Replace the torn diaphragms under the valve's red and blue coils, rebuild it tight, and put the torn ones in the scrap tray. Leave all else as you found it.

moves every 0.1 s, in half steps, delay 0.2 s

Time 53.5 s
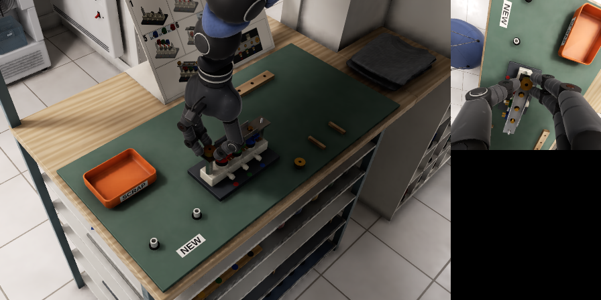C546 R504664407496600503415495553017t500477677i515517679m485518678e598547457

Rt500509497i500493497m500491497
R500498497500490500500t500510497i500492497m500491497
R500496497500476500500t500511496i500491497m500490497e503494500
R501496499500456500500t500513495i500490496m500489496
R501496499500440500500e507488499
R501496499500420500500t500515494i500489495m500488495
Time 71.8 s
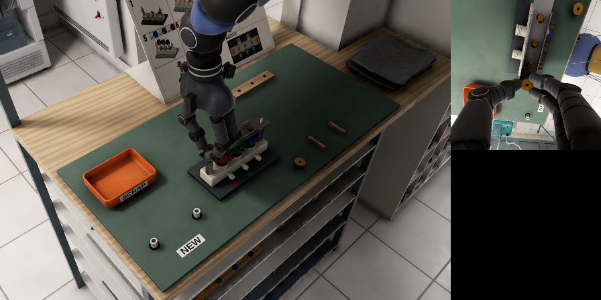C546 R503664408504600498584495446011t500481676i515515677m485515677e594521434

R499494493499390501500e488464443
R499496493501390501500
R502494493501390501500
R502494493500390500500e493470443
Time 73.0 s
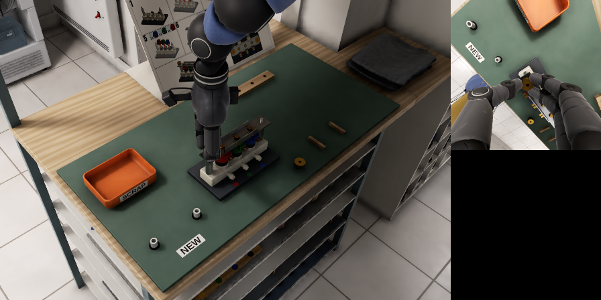C546 R504663407500600504488496599011t500482675i515516677m485516678e591502405

R497496497500472500500t500499500i500502500m500502500e505514531
R497496497500490500500t500498500i500503500m500503500
Rt500497499i500504499m500504499
Rt500496500i500506500m500506500
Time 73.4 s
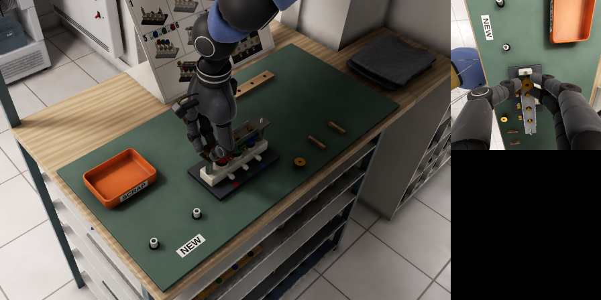C546 R504663407498600504441496580015t500480676i515517678m485517678e593503409

Rt500495500m500506500
Rt500497500m500504500
R501490499500504500500t500499500i500502500m500501500e504506516
R500484497500512500500e509512533
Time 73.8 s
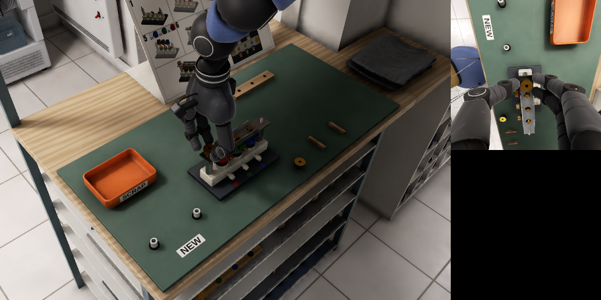C546 R503663407498600504440496580025t500476676i515522678m485523678e593503409

R500486497500538500500e508530561
R499492496500566500500e501538562
R499496499500590500500
R499498496501602499500
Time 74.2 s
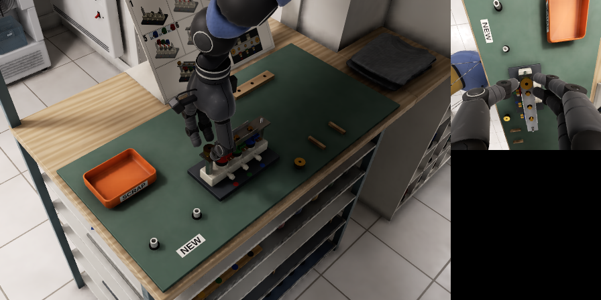C546 R503661407498600504450496587027t500474676i515524678m485525678e595505416

R497498494501608499500
R496498496501608499500e489538535
R499498499500608500500
R499498499500608500500
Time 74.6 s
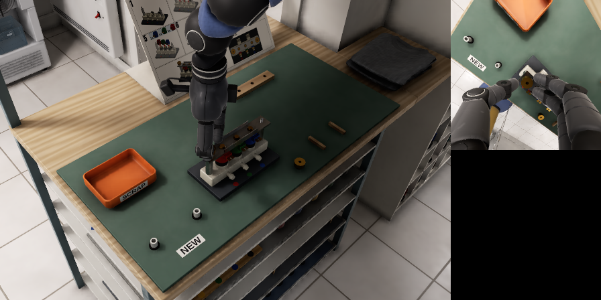C546 R503661407501600504510496599027t500475676i515524678m485525678e595513426

R499498501501608499500
R500498500501608499500e493542537
R499500499501608499500
R500498500503606500500
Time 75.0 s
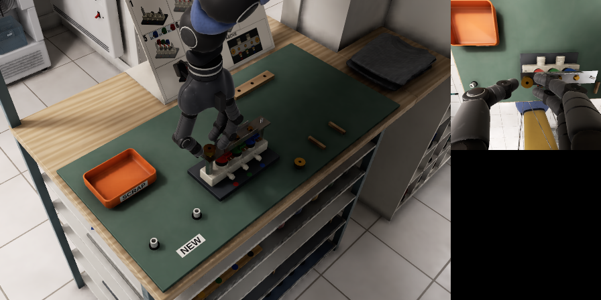C546 R503661407504600502583496555027t500475676i515524678m485524678e594521435

R500500500500602500500e503544538
R501498499500602500500
R503498500500604500500
R501498499501604499500
